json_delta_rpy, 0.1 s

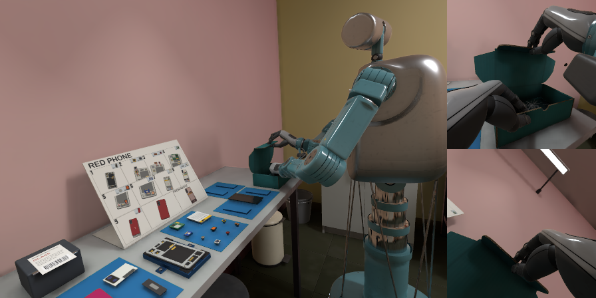R 512 -4 200, 92 0 -39, 39 0 92, 0, tips 16 38 124, 23 51 125, 4 51 124. L 436 53 55, 8 -75 -65, -98 7 -21, 0, tips 15 -39 124, 20 -52 126, 4 -50 125. Base. Camera 10 1122 433, 57 -80 -19, -82 -56 -9

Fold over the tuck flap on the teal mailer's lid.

{"right": {"thumb": {"thumb_x": -1.0, "thumb_y": -2.4, "thumb_z": 1.0}, "index": {"index_x": 0.1, "index_y": 2.0, "index_z": 0.5}, "middle": {"middle_x": -0.3, "middle_y": 1.7, "middle_z": 0.7}}, "left": {"index": {"index_x": 0.5, "index_y": -1.2, "index_z": 0.3}}}
